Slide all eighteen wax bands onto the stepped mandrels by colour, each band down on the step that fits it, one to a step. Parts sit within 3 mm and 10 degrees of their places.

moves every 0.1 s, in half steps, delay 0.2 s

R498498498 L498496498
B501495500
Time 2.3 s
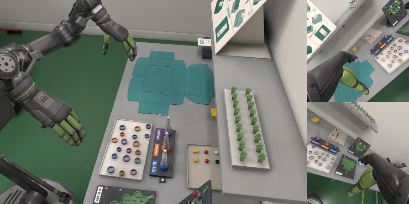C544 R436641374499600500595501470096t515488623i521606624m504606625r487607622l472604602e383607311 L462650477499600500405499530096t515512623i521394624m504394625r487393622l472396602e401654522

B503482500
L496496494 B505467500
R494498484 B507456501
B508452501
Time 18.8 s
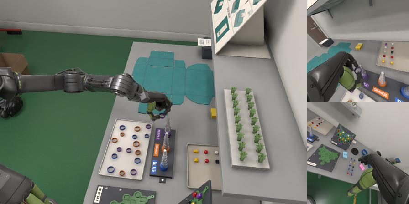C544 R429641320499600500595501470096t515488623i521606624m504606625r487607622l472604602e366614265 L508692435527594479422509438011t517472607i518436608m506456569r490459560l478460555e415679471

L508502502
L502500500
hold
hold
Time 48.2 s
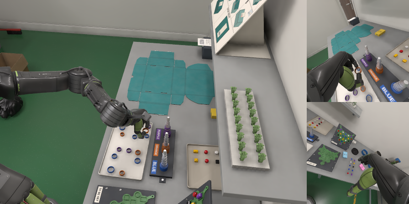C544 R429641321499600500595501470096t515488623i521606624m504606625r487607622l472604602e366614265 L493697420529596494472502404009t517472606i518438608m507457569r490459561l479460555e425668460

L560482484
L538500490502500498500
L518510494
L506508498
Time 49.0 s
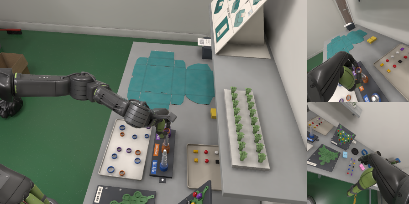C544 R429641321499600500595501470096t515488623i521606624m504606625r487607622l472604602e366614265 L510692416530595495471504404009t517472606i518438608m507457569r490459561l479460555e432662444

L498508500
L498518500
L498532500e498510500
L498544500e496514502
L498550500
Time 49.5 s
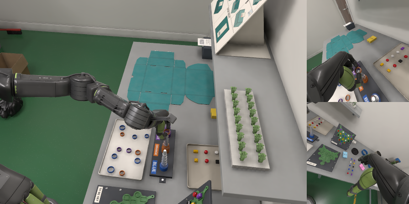C544 R429641320499600500595501470096t515488623i521606624m504606625r487607622l472604602e366614265 L510695416530595495471504404009t517472606i518438608m507457569r490459561l479460555e432663444

L498548500
L498536500
L498524500
L496516498
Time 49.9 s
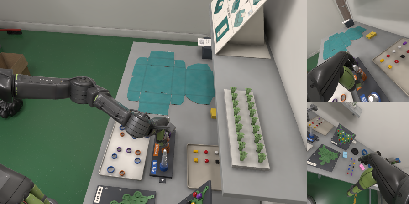C544 R429641320499600500595501470096t515488623i521606624m504606625r487607622l472604602e366614265 L511705416530595495471504404010t517472606i518438608m507457569r490459561l479460555e431667444

L498508498
hold
hold
L498498500
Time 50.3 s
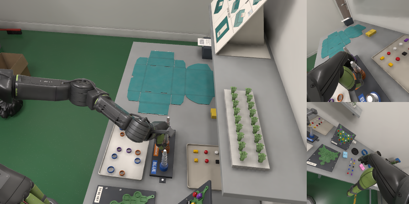C544 R429641321499600500595501470096t515488623i521606624m504606625r487607622l472604602e366614265 L511710416530595495472504404009t517471606i518437608m507457569r490459561l479460555e430669444

hold
Lt500500499
L496498500t500500499i500501500
L494500500t500501500i500499500
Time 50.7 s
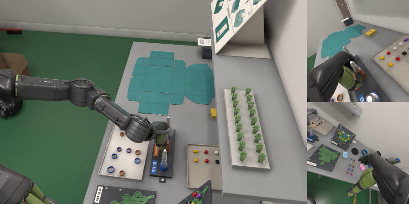C544 R429641321499600500595501470096t515488623i521606624m504606625r487607622l472604602e366614265 L511710416530595495471504404009t517471606i518437609m507457569r490459561l479460555e430669444

L482504504t500503501i500496500
L466508506500502500500t499506502i499495500
L448518504500510500500t499507501i499491499m500500502r500500502l500500502
L436528502500518502500t499504499i499493499m500500504r500501503
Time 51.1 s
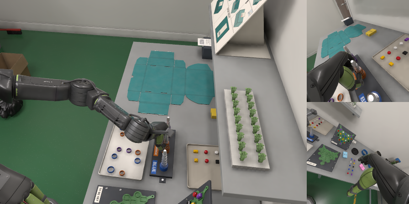C544 R429641320499600500595501470096t515488623i521606624m504606625r487607622l472604602e366614265 L509711416530595495471504404012t517473606i518436609m507457569r490459561l479460555e430670446

L430528496502528502500t500501499i500496499m500500504e472514560
L430522490502534502500m500500503r500501503l500500502
L434518488502534504500r500500502
L442518488502528504500r500500502
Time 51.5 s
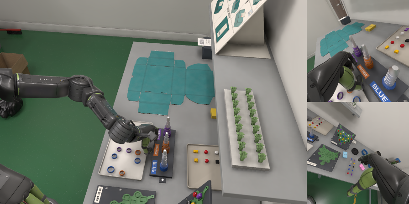C544 R429641321499600500595501470096t515488623i521606624m504606625r487607622l472604602e366614265 L496716416528596492459505409022t516479606i517427608m507457572r490460563l478461557e424674458

L460516492502518502500l501500501
L478512496
L490506498
L496504498m500500501
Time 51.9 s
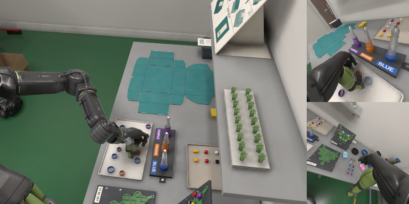C544 R429641321499600500595501470096t515488623i521606624m504606625r487607622l472604602e366614265 L484721414525596488441505420021t517478606i517428608m507457574r490460566l478461559e419676466

hold
L498498500
hold
hold
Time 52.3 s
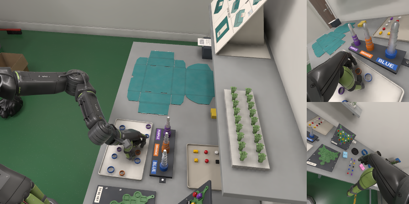C544 R429641321499600500595501470096t515488623i521606624m504606625r487607622l472604602e366614265 L483722414524596488441505420021t517478606i517428608m507457574r490460566l479461559e418676467

L498504500t500495500i500505500
L498510500
L498508500t501496500i501505500
L498502500t501498500i501505500
Li501505500
L498498500t500498500i500505500
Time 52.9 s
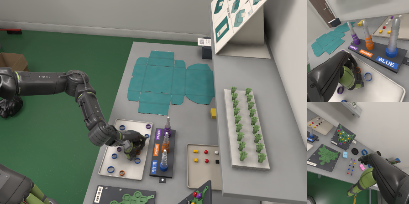C544 R429641321499600500595501470096t515488623i521606624m504606625r487607622l472604602e366614265 L483724414524596488441505420014t517474606i517432608m507457574r490460566l479461559e418677466

Lt500497500i500505500
Lt500496500i500505500
Lt500500499i500501500
Lt500499499i500501499m500500498r500500498l500500499
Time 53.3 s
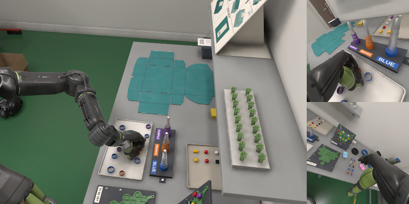C544 R429641321499600500595501470096t515488623i521606624m504606625r487607622l472604602e366614265 L483724414524596488441505420010t517472607i518438608m507457574r490460566l479461559e418677467

L498492500m500500497r500500497l500500497
L500484500t500497500i500503499m500500497
L504468500t500498499m500500497r500500497
L508450500500498500500m500500497r500499498l500499498e510480498
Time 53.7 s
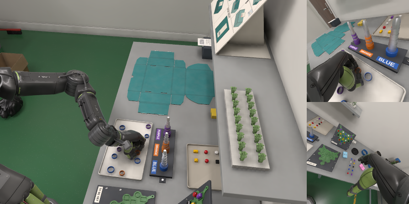C544 R429641320499600500595501470096t515488623i521606624m504606625r487607622l472604602e366614265 L483724414524596488441505420009t517471606i518438608m507457573r490460564l479461558e418677467

L520430500500494500500r500499498e518470490
L534418502500490498500e526466478
L544414502502488498500
L550418502502486500500
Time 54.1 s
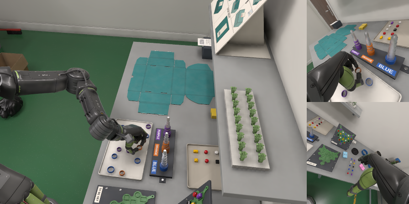C544 R429641321499600500595501470096t515488623i521606624m504606625r487607622l472604602e366614265 L486714414525596488442505418008t517471606i518438608m507457569r490459562l478460555e420673466

L556426502502486500500
L562438504502488498500
L558462504502490498500
L550484504
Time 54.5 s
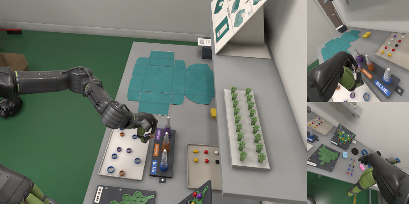C544 R429641320499600500595501470096t515488623i521606624m504606625r487607622l472604602e366614265 L497697415526596492451506413008t517471606i518438608m507457569r490459561l478460555e427666458

L534498502500498498500
L520502502
L510502502
L504500500
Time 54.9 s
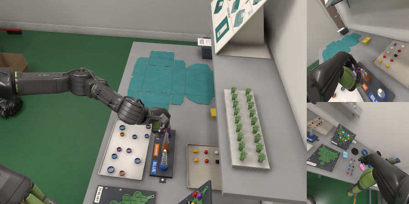C544 R429641320499600500595501470096t515488623i521606624m504606625r487607622l472604602e366614265 L509692416527596494455507411008t517471606i518438608m507457569r490459561l478460555e430662450

hold
hold
L498506500
L498514500
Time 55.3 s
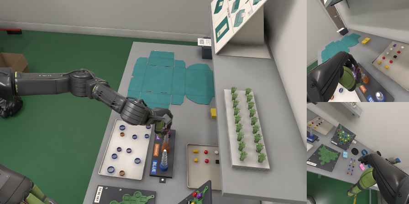C544 R429641321499600500595501470096t515488623i521606624m504606625r487607622l472604602e366614265 L510693416527596494455507411008t517471606i518438608m507457569r490459561l478460555e431662449

L498526500e500506498
L498534498
L498536500
L498536500
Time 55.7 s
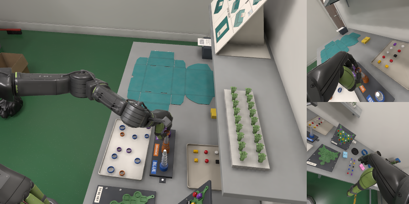C544 R429641320499600500595501470096t515488623i521606624m504606625r487607622l472604602e366614265 L510696416527596494455507411008t517471606i518438608m507457569r490459561l478460555e430663449

L498528500
L498518500t500499500i501504498m500499499
L498510498
L498504498
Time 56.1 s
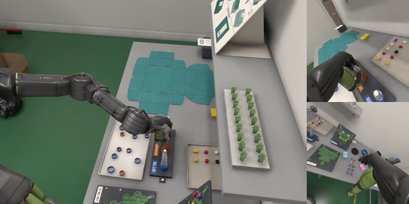C544 R429641320499600500595501470096t515488623i521606624m504606625r487607622l472604602e366614265 L510704416527596494455507411008t517471606i518438608m507457569r490459561l478460555e429667449

L498502498
hold
hold
hold
